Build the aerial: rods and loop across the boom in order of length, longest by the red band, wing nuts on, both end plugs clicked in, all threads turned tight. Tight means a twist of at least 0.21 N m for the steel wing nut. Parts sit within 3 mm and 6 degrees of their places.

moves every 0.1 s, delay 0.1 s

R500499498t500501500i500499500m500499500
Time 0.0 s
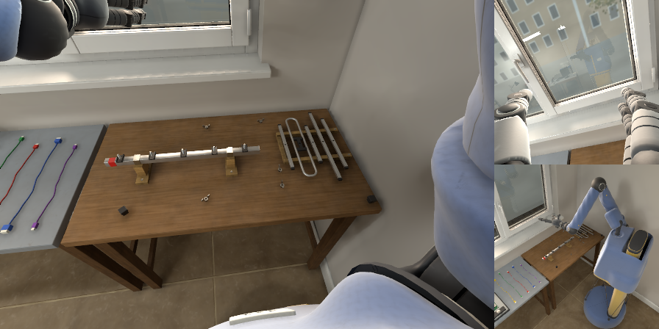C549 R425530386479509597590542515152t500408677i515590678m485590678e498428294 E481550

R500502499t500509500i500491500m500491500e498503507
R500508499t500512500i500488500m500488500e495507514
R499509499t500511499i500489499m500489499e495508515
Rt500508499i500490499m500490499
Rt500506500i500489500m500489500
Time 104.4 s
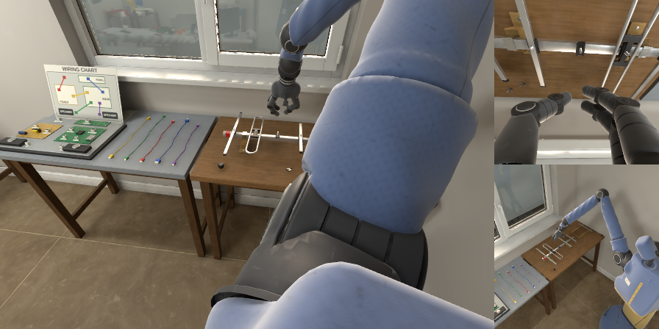C540 R542617481504589545401497515016t500480677i515518678m485519678e580464373 E437540

R561498494500501496500e512498490
R562498494499501496500e511499492
R561499494499501496500e510501493
R561499495500502496500e510502494
R561498494500502495500
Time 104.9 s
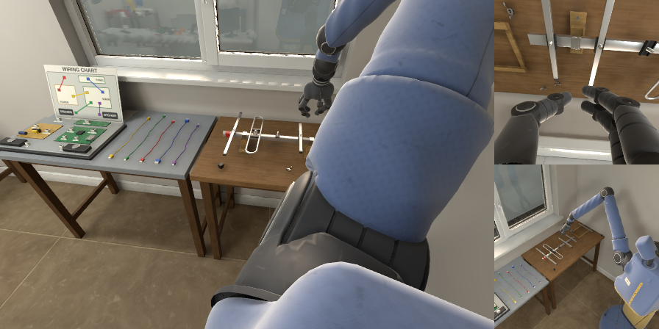C539 R575617478510589544401503516016t500480677i515518678m485519678e586461365 E437540

R561498494499501495500
R562498494499501496500
R561498494500501496500e510506499
R561499494500501496500e508507501
R560499494500501496500
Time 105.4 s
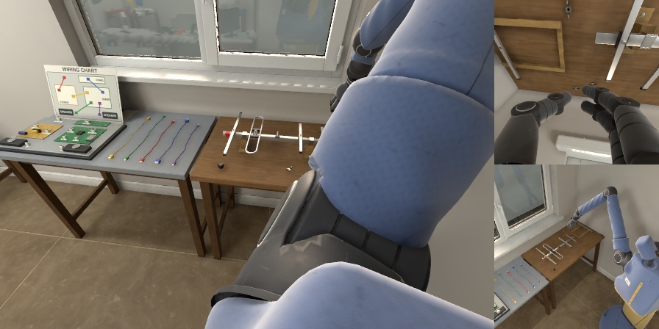C539 R608617476517589543402511518016t500480677i515518678m485519678e592461360 E437540

R560500495499502496500
R560502495498502496500
R559507494496501497500
R557512495494501500500
R555517496490501502500e511532523
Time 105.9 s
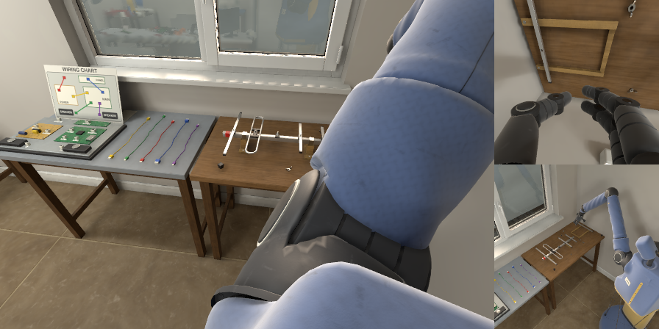C539 R641620473523590538403516519016t500480677i515518678m485519678e598465359 E437540

R551524497486501505500e508541532
R545529498484501507500
R539531499484501507500
R532530499485500507500
R523527499487500506500
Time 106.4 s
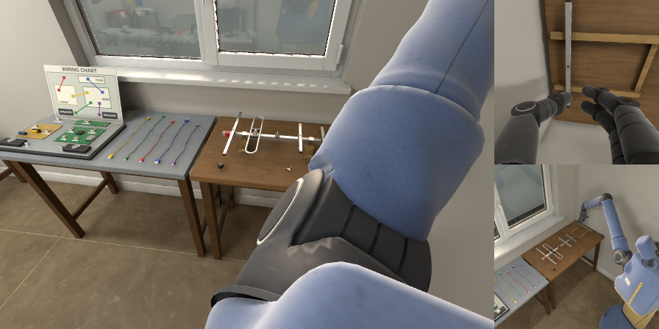C540 R666635472512599512402510516016t500480677i515518678m485519678e603486373 E437540

R516522499491501504500
R509516499495501502500
R504510498497500500500
R501505498
R501502499
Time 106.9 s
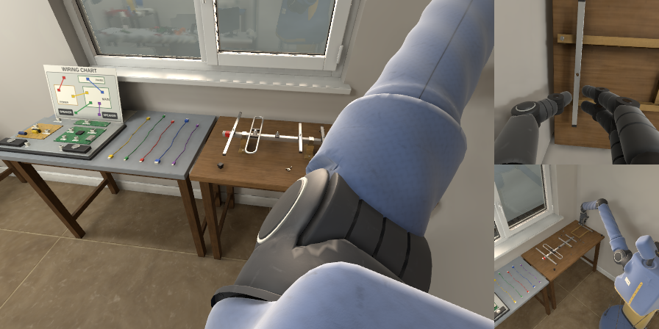C540 R672645471505600499401505516016t500480677i515518678m485519678e605504382 E437540

hold
hold
hold
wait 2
R498498499
hold
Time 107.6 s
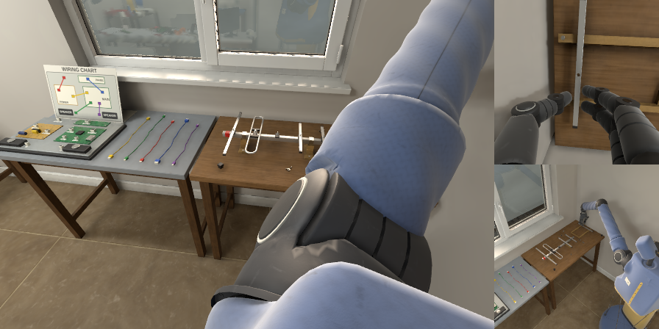C540 R672646471506600499401506516016t500480677i515518678m485519678e605505383 E437540

R498498499
hold
hold
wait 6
R499506500
R499513500
